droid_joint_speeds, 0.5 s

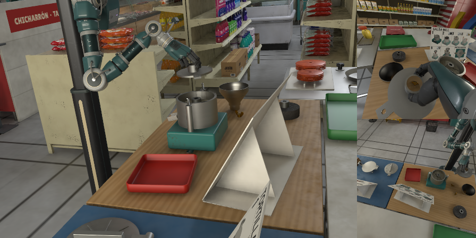R joints 0 17 -13 131 -5 -87 73, 481 -150 225, 35 35 -87, 71 -71 0, 47, tips 15 15 125, 24 78 125, 7 78 125, -10 43 56, -22 41 51. Torso joints 842. Base. Camera 690 -1708 588, -17 92 -36, 98 15 -9

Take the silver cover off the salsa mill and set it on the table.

[-0.17, -0.06, -0.33, -0.36, -0.11, 0.62, -0.02, 0.66, 0.000, 0.000, 0.000, 0.000, 0.000, 0.000, 0.000, 0.000, 0.000, 0.000, 0.000, 0.000, 0.000, 0.000, 0.000, 0.000, 0.000, 0.000, 0.000]
